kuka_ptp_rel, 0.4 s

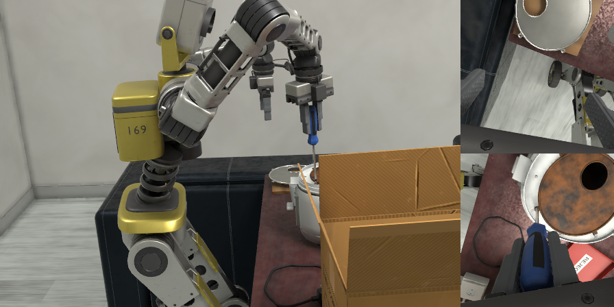R joints 144 21 -126 114 -47 65 128, 355 -72 323, 4 2 -100, 87 48 4, 24. L joints 132 98 -120 128 93 -103 31, 286 390 241, 0 0 -100, 0 -100 0, 110. Torso joints 396. Base. Camera 97 -1621 817, 3 94 -33, 100 -6 -7

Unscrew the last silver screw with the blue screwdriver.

R: PTP_REL {A1 -7.56, A2 0.68, A3 7.27, A4 -4.09, A5 -4.28, A6 8.43, A7 -31.61}
R: GRIP(0.0)
L: PTP_REL {A1 0.07, A2 0.06, A3 0.10, A4 0.26, A5 0.04, A6 -0.14, A7 0.20}
